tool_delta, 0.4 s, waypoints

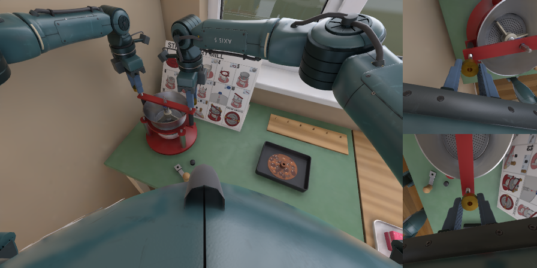R -30 391 438, 1 100 -1, 22 0 97, 27. L -228 392 509, 0 100 -1, 68 0 -73, 29. Base. Head 1 53. Camera 624, 0 79 61, 100 0 0

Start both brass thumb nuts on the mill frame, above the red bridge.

R507498506500500500494 L507500505500500500489 B500500500 E500500
